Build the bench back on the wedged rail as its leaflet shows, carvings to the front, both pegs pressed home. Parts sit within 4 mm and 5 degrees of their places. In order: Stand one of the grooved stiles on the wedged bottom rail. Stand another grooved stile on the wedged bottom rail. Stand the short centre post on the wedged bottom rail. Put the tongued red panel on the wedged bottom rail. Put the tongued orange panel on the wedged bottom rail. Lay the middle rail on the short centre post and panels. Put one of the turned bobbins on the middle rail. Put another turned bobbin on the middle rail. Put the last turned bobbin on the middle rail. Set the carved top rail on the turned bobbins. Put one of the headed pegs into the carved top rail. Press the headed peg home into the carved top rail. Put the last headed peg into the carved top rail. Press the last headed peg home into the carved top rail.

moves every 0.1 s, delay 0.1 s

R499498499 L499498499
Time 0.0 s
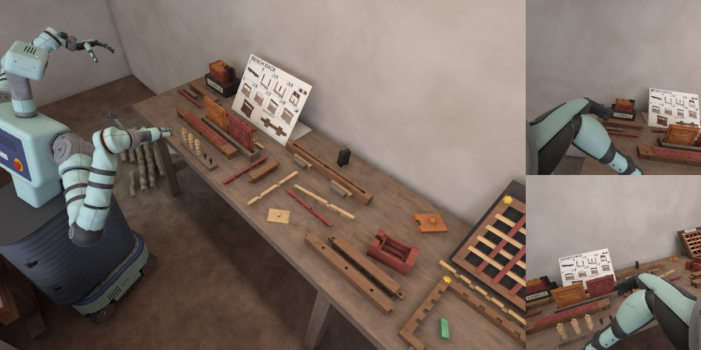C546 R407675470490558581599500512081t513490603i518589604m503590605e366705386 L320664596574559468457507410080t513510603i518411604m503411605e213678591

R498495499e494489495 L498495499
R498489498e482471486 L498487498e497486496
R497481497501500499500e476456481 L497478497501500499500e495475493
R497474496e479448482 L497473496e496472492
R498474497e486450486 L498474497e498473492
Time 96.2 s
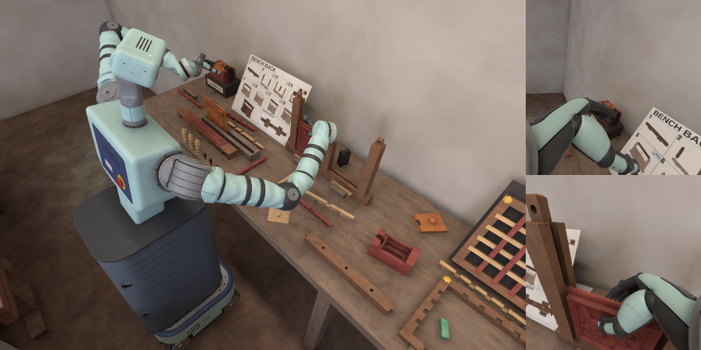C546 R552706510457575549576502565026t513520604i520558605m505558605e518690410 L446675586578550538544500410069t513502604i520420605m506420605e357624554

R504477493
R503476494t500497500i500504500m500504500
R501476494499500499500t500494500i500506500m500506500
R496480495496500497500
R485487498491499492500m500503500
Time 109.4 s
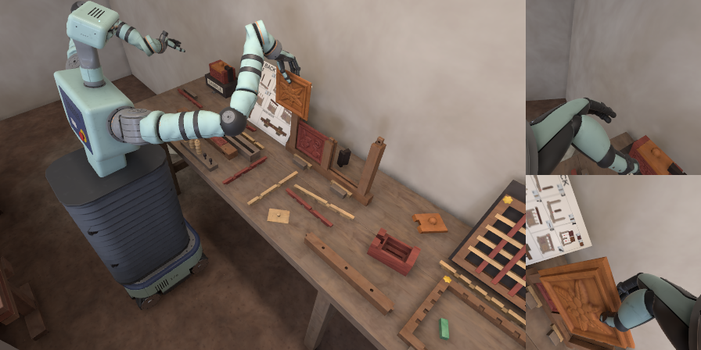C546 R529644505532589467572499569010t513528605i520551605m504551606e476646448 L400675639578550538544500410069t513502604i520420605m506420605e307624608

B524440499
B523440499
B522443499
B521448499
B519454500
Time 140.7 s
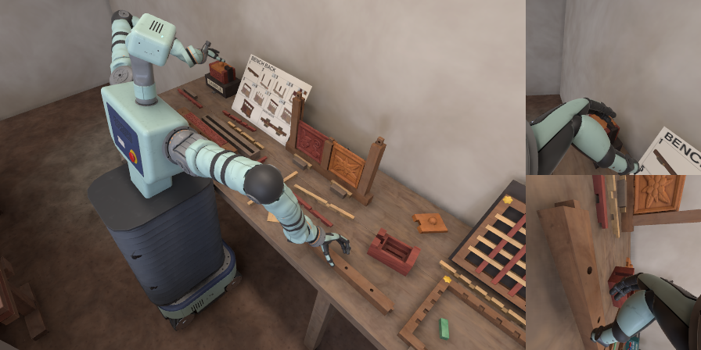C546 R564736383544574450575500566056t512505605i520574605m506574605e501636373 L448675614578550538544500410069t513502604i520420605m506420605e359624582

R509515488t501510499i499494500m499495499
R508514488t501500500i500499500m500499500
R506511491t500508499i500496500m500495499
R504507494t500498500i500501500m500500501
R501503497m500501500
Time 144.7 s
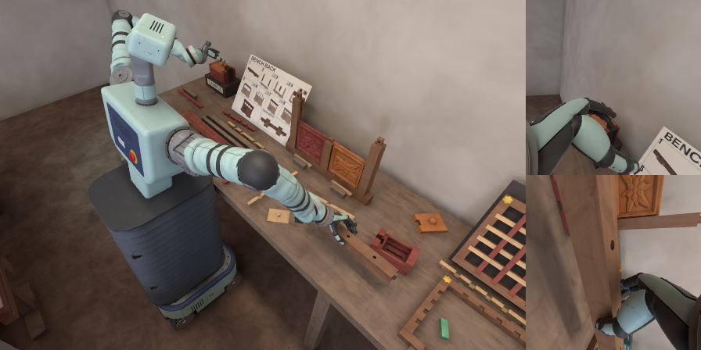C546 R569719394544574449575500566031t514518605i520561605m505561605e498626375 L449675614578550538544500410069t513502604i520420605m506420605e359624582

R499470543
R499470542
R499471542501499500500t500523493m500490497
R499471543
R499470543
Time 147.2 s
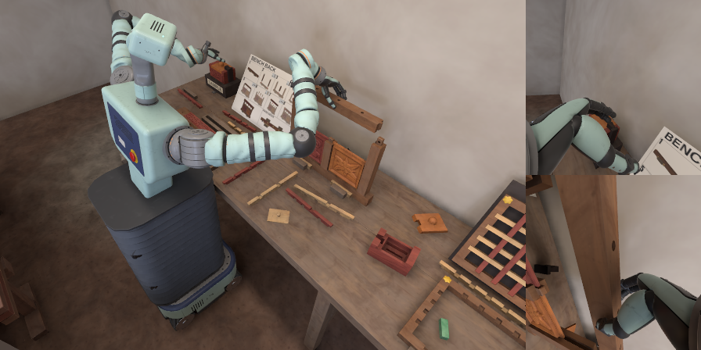C546 R567661494543576451574501567031t513518604i521561605m506561605e528653431 L448675614578550538544500410069t513502604i520420605m506420605e358624582

hold
hold
R498498499
hold
hold
hold
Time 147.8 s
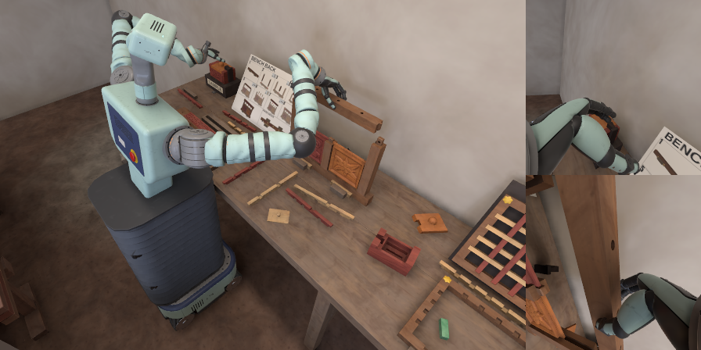C546 R567661494543576451574501567031t514518604i521561605m506561605e528653431 L448675614578550538544500410069t513502604i520420605m506420605e358624582

hold
hold
hold
hold
R499500498501500501500
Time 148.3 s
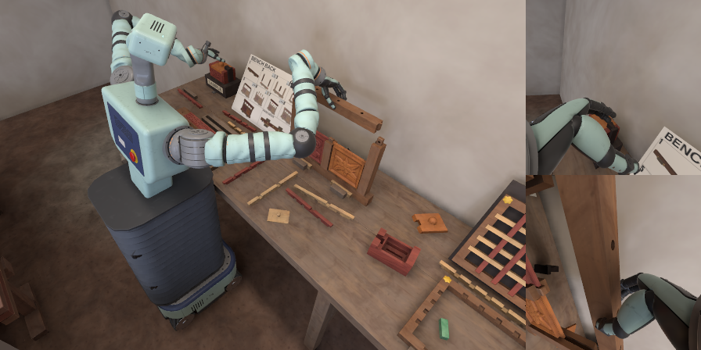C546 R567661494543576451574501567031t514518604i521561605m506561605e528653431 L448675614578550538544500410069t513502604i520420605m506420605e358624582

R499502498502501502500
R500505499503501503500
R500509499504500503500
R499511498503500502500
R499510499502500501500
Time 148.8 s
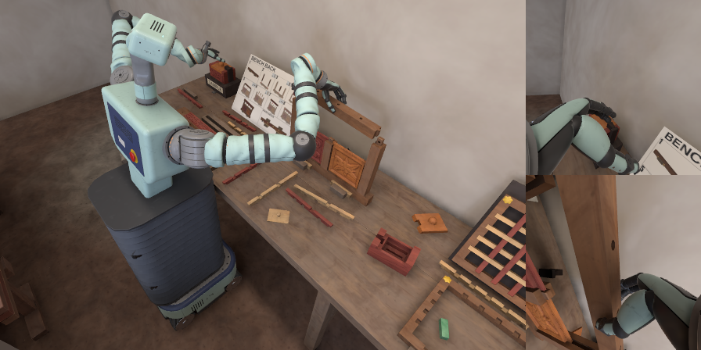C546 R568666493539580454575501566031t514518604i521561605m506561605e528655429 L448675614578550538544500410069t513502604i520420605m506420605e358624582

R499509499
R499507499
R500506498
R500505497499500499500
R500504497
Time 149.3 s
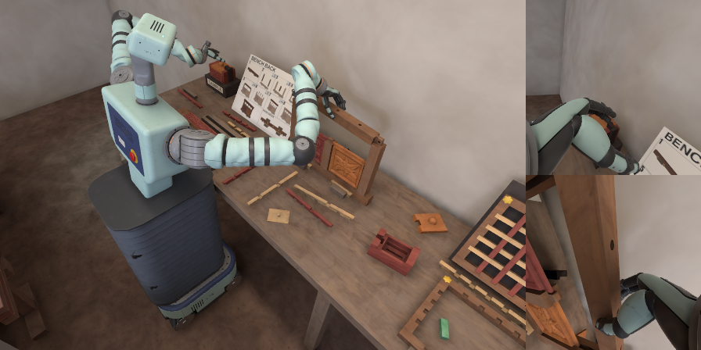C546 R568671493539580455575501566031t514518604i521561605m506561605e528658427 L448675614578550538544500410069t513502604i520420605m506420605e358624582

R499504498499500499500
R499504499498500498500
R498504500498500498500
R498504500498500499500
R498504500498500498500
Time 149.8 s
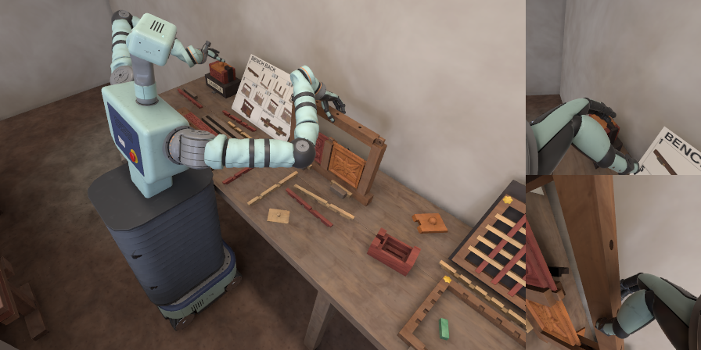C546 R568675493541578452575501566031t514518604i521561605m506561605e528660427 L448675614578550538544500410069t513502604i520420605m506420605e358624582

R497504501498500498500
R497504501
R498502500499500499500
R498500500
hold
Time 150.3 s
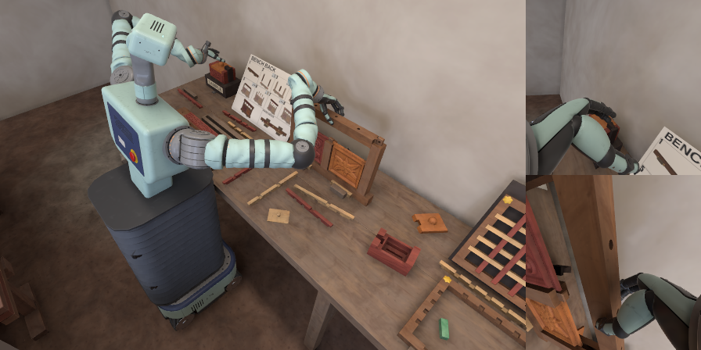C546 R568678493543575450575501566031t514518604i521561605m506561605e528662427 L448675614578550538544500410069t513502604i520420605m506420605e358624582

hold
hold
R499502499
R499508499
R498515499
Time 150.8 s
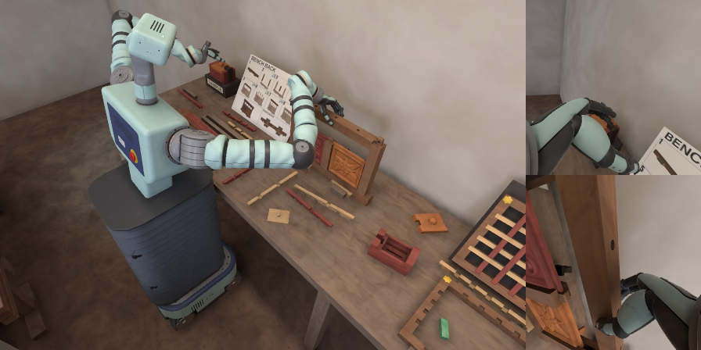C546 R568680493543575450575501566031t514518604i521561605m506561605e528662427 L448675614578550538544500410069t513502604i520420605m506420605e358624582

R498520499501500500500
R499522499501500501500
R499521499
R498516499
R498510500
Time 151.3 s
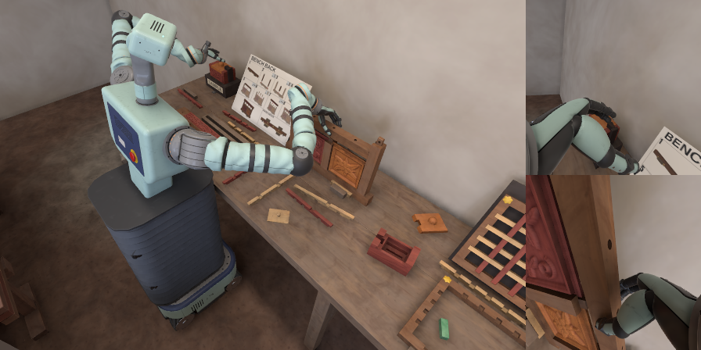C546 R568692493542576450575501566030t514518604i521561605m506561605e527668426 L448675614578550538544500410069t513502604i520420605m506420605e358624582

R498507500
R498503499
R499500498501500500500
R500499498
R499499499
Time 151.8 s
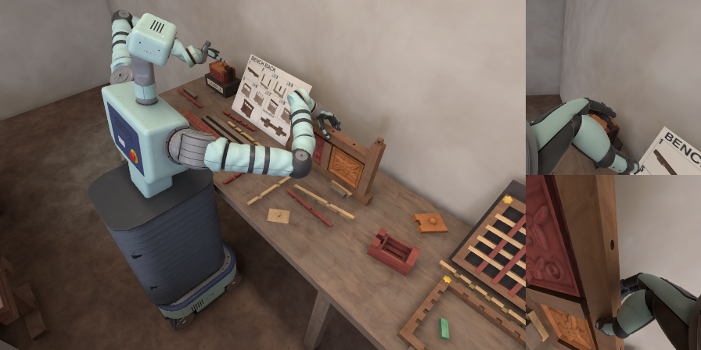C546 R568695493542576451575501566030t514518604i521561605m506561605e527670425 L448675614578550538544500410069t513502604i520420605m506420605e358624582

R498499500
R498499500
R498498500
R498499500
R498501500
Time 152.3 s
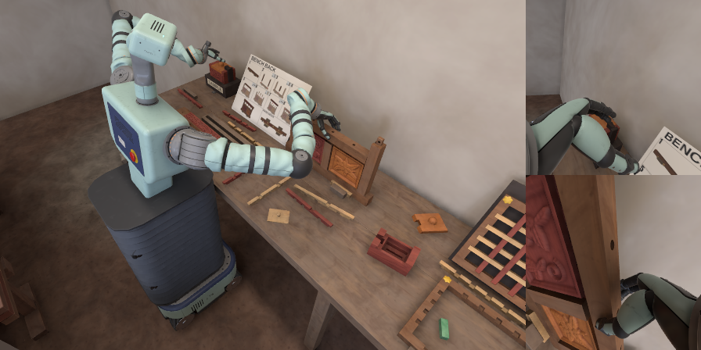C546 R568696493542576451575501566031t514518604i521561605m506561605e527670425 L449675614578550538544500410069t513502604i520420605m506420605e358624582

R499503499
R499504498
R499503498
R499501499
hold
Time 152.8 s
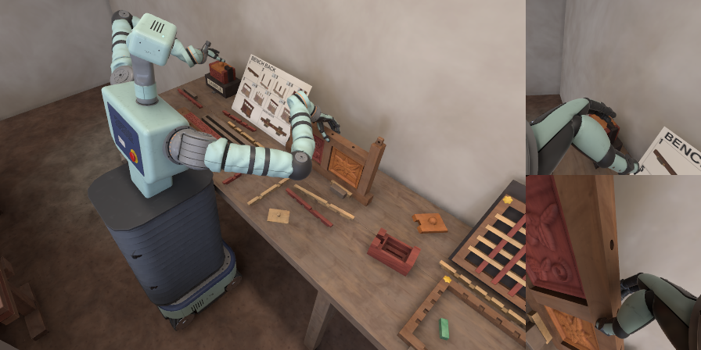C546 R568699493542576451575501566030t514518604i521561605m506561605e526672425 L448675614578550538544500410069t513502604i520420605m506420605e358624582

R499499499
R499499499
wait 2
R499500499t501512497i499494499m500495499
Rt501500500i500499500m500499500
Rt500499500i500501500m500501500
Rt500499500i500502500m500501500
Rt500499500i500502500m500502500
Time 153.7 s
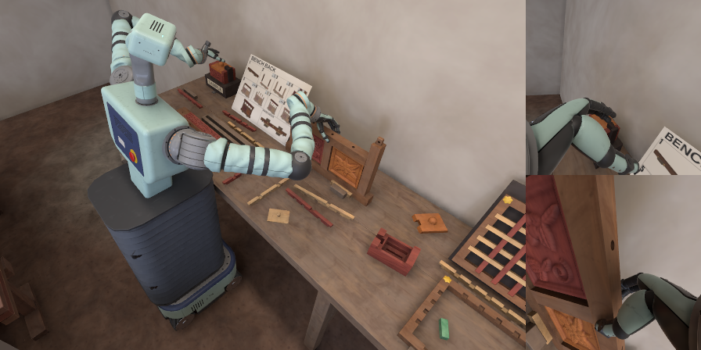C546 R568699493542576451575501566034t513516605i520562605m506562605e526672425 L448675614578550538544500410069t513502604i520420605m506420605e359624582

Rt500498500i500502500m500503500
Rt500493500i500506500m500507500
Rt500494500i500504500m500505500
Rt500496500i500503500
hold
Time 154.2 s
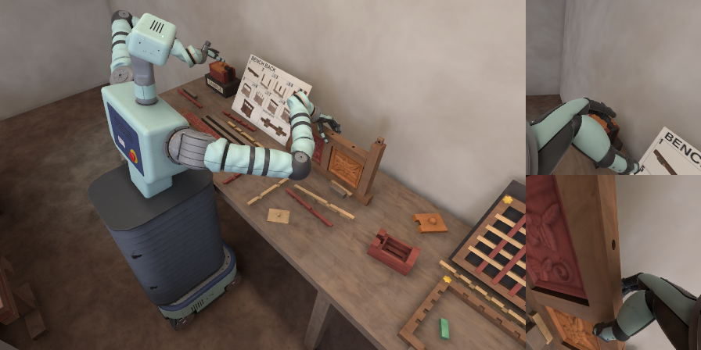C546 R568699493542576451575501566046t513510605i520568605m506569605e526672425 L448675614578550538544500410069t513502604i520420605m506420605e358624582

R499496499m499500500
R498493500
R497489501
R496483503
R496479504
R495477503
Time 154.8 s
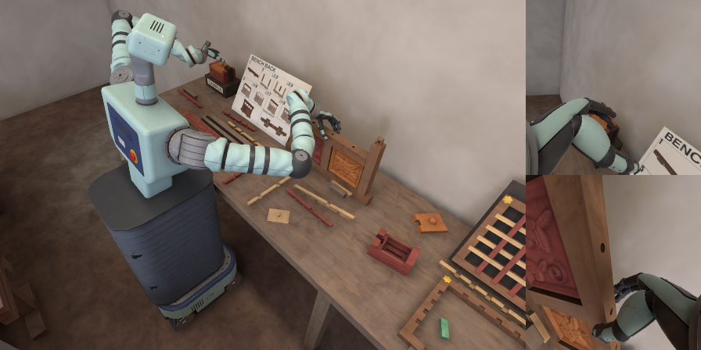C546 R567695494542576451575501566047t513509605i520568605m505569605e527670426 L448675614578550538544500410069t513502604i520420605m506420605e358624582

R494476503t500503500i499499500m500499500
R492478504t500511499i499495500m500495499
R485484505502500502500t500504500i500498500m500498500
R475491507506500505500t499499500
R465499509509501507500
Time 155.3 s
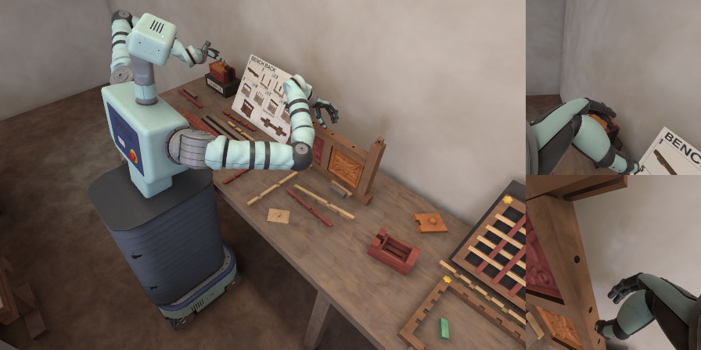C546 R563684497542577452575501566037t513516604i520565605m505566605e527666430 L448675614578550538544500410069t513502604i520420605m506420605e359624582

R457506510510501509500i500501500
R453509510511500510500t500499500
R452509510512500510500
R452510510512501510500
R452510510511501511500
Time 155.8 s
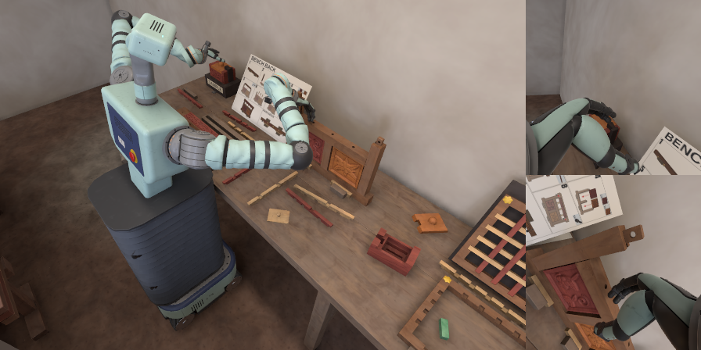C546 R539688503528591469575500566042t513512604i520566605m505567605e527666431 L448675614578550538544500410069t513502604i520420605m506420605e359624582

R453510510511500511500
R453510510512500511500
R453510510512500511500e497513510
R455510509511500510500e496515512
R462508507509500508500
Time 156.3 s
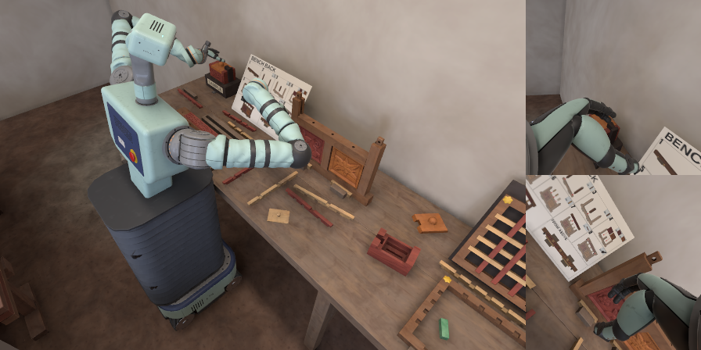C546 R512694509509599489575500566042t513512604i520567605m505567605e527669435 L448675614578550538544500410069t513502604i520420605m506420605e359624582

R475505505506500506500
R486502502504500504500
R494500500
hold
hold
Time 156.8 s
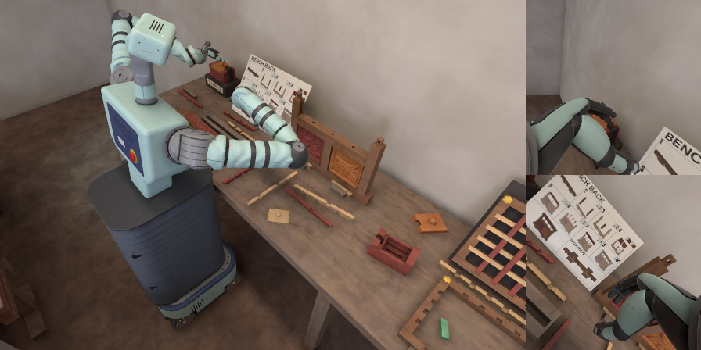C546 R500697512500600500575500566042t513512604i520567605m505567605e525672438 L448675614578550538544500410069t513502604i520420605m506420605e359624582

hold
hold
R500499499
R501499499
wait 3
B499502500
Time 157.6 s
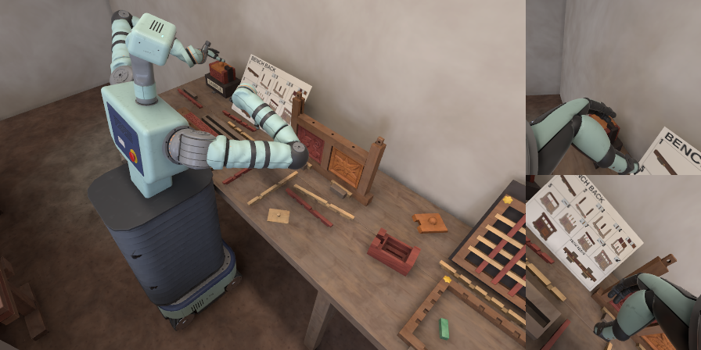C546 R500698512500600500575500566042t513512604i520567605m505567605e525672438 L448675614578550538544500410069t513502604i520420605m506420605e359624582

B495507500
B489515500
B484524500
B479531500
B474538501
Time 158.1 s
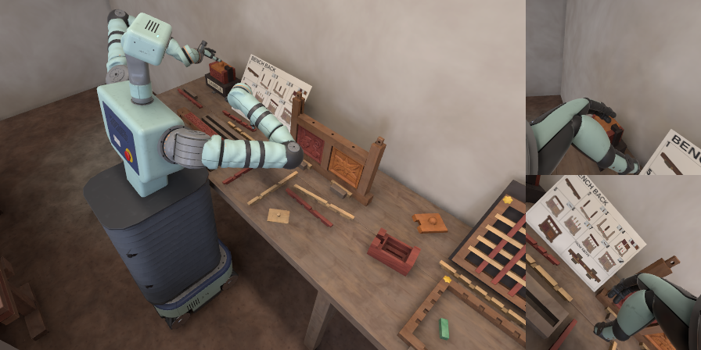C546 R494698513499600500575501566042t513512604i520567605m505567605e518672440 L442675615578550538544500410069t513502604i520420605m506420605e351624584

B470543501
B468548500
B465552500
B463554501
B462555501
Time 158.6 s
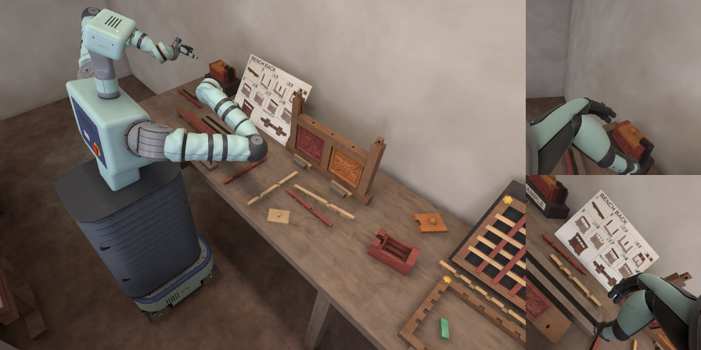C546 R464698521500600500575500566042t513512604i520567605m505567605e489672447 L412675623578550538544500410069t513502604i520420605m506420605e322624592

B463554501
B464553501
B466551501
B468546500
B471541500
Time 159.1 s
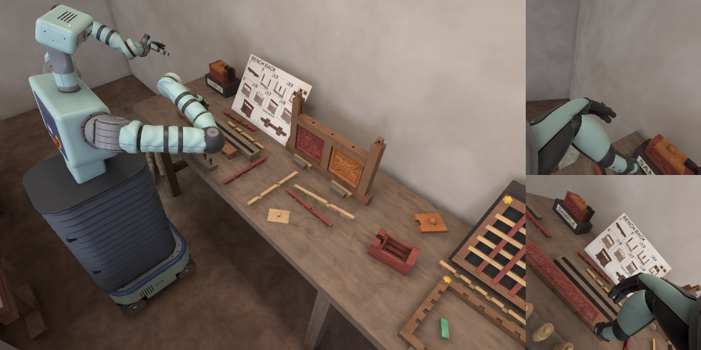C546 R428697531500600500575500566042t513512604i520567605m505567605e454673457 L375675633578550538544500410069t513502604i520420605m506420605e287624601

B476536500
B481529500
B486521501
B491513501
hold
